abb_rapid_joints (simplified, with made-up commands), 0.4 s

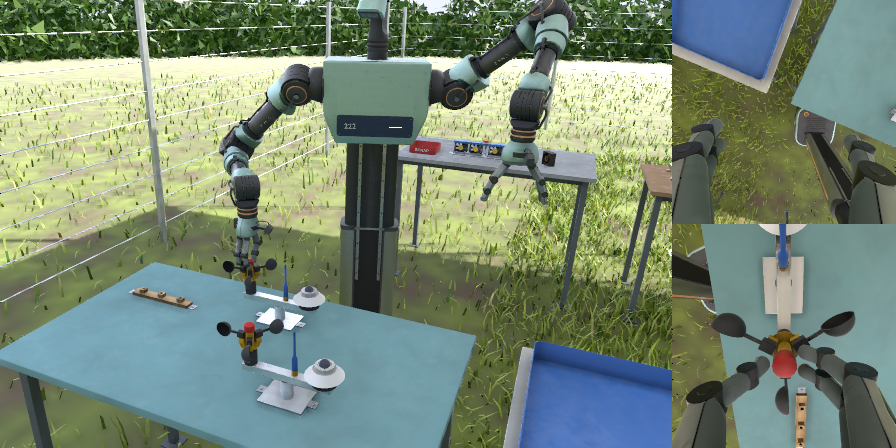R joints -27 43 121 37 -87 38, 291 -362 181, 0 0 -100, 95 -30 0, 30, tips 0 -24 145, 12 23 146, -12 23 146. L joints -21 136 122 121 -49 119, 411 362 452, 0 0 -100, 0 -100 0, 126, tips 0 75 145, 12 -74 147, -12 -74 147. Torso joints 929. Base. Camera 1764 -27 885, -93 -5 -36, -6 100 2
T_ROB_R: MoveAbsJ [-27.2,43.1,121.3,37.4,-86.7,38.5], v10, fine, tool0;
T_ROB_R: g_MoveTo 30.0;
T_ROB_R: Set_thumb [0.0,-24.2,145.0];
T_ROB_R: Set_index [11.5,23.2,146.3];
T_ROB_R: Set_middle [-11.5,22.8,146.4];
T_ROB_L: MoveAbsJ [-21.1,136.3,121.8,120.8,-48.6,119.0], v10, fine, tool0;
T_ROB_L: g_MoveTo 126.1;
T_ROB_L: Set_thumb [0.0,75.1,145.4];
T_ROB_L: Set_index [11.5,-74.1,146.5];
T_ROB_L: Set_middle [-11.5,-74.1,146.5];
Set_torso [928.9];
Set_base [0.0,0.0,0.0];

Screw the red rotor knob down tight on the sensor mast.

T_ROB_R: MoveAbsJ [-27.3,43.1,121.1,37.6,-86.7,-15.8], v10, fine, tool0;
T_ROB_R: g_MoveTo 29.6;
T_ROB_R: Set_thumb [0.0,-24.0,144.9];
T_ROB_R: Set_index [11.5,23.0,146.2];
T_ROB_R: Set_middle [-11.5,22.4,146.3];
Set_base [0.0,0.1,0.0];
